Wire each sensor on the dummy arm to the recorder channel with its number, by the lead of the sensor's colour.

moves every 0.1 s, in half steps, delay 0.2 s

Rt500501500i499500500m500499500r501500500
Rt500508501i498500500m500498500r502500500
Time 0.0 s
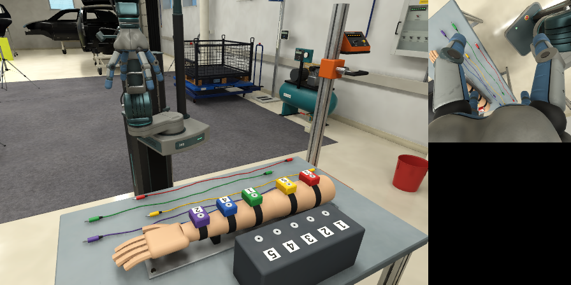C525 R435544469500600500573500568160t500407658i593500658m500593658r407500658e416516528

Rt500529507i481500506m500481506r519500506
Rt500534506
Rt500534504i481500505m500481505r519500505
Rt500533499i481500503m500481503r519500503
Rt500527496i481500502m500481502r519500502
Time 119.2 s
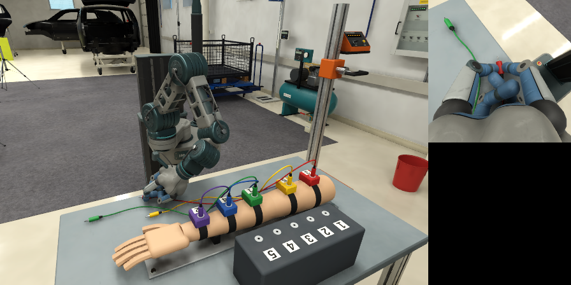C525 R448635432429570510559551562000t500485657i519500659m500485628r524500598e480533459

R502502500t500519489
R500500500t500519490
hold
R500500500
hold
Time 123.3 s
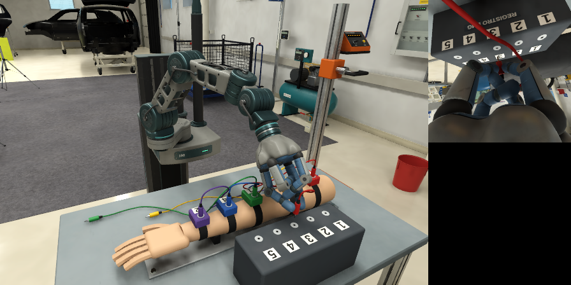C525 R547592369531570436573440469000t500485657i519500660m500485628r524500598e479532462

hold
hold
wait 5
R500504500500500498500
R500508500
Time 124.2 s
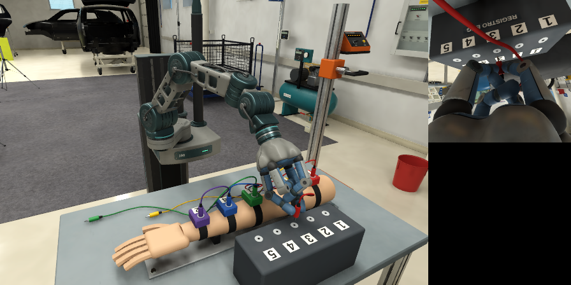C525 R547593369531570436573440469000t500485657i519500660m500485628r524500598e479532462

R500510500
R502510500
R500510500
R500510500
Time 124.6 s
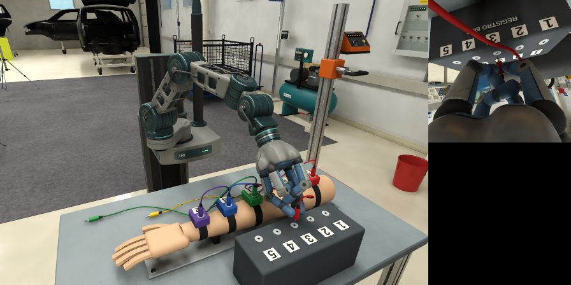C525 R547595369532570436573439469000t500485657i519500660m500485628r524500598e479533461

R500508500
R500506500
R500506500
R500506500
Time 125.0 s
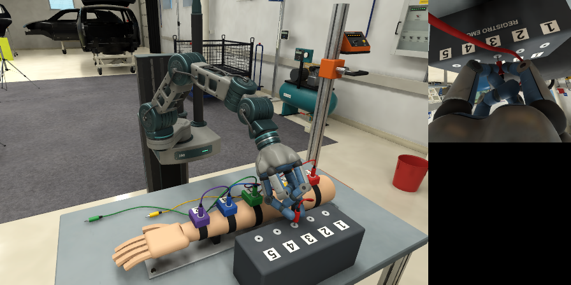C525 R548597369532570436573439469000t500485657i519500660m500485628r524500598e479533461

hold
hold
hold
R500506500500506500500
R500508502500510500500
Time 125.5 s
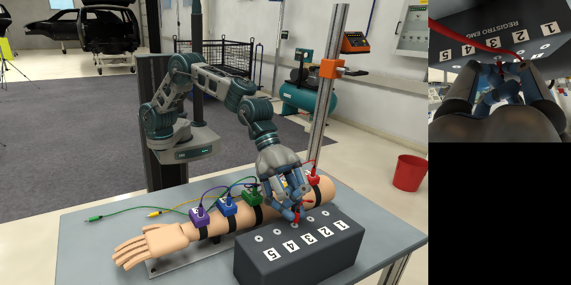C525 R548597369532570436573439470000t500485657i519500660m500485628r524500598e480533461

R500510498500496500500
R501510494500482500500
R499510496502488500500
R500508500502504500500
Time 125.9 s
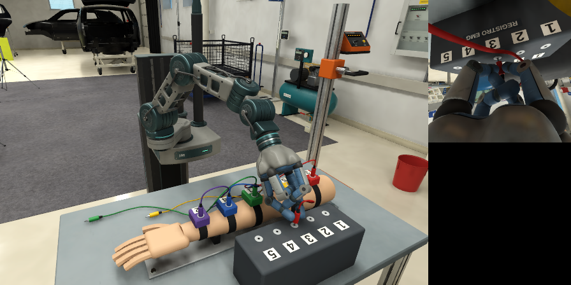C525 R548597369532569436573438470000t500485657i520500660m500485628r524500598e479533461

hold
R500508500
hold
hold
